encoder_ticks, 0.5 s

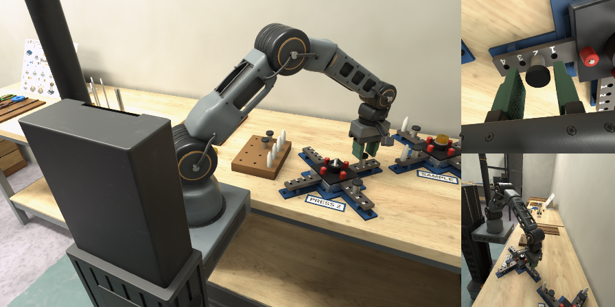R joints 43 41 82 -1 57 96, 447 -366 944, -1 0 -100, -66 75 1, 36. Torso joints 515. Base. Camera -430 -374 1465, 74 40 -54, 45 -89 -5
2540,2520,2984,2041,2692,3140,36,515,0,0,2048

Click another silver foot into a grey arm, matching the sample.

2541,2517,2967,2041,2712,3139,36,515,0,0,2048
